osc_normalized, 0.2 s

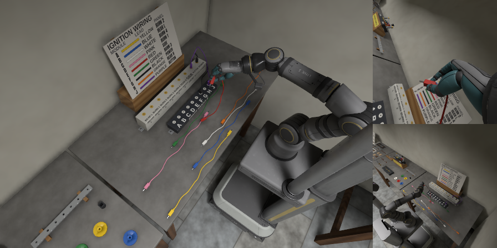R 410 96 1245, 51 22 -83, 65 54 54, 2, tips 13 29 104, 13 49 105, 6 38 52. Base. Camera 149 630 1873, 31 -43 -85, -81 -59 1

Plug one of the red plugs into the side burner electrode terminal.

[0.031, -0.166, -0.140, 0.000, 0.000, 0.000, 1.00, 0.000, 0.000, 0.000, 0.000, 0.000, 0.000, 0.000, 0.000, 0.000, 0.000, 0.000, 0.000]
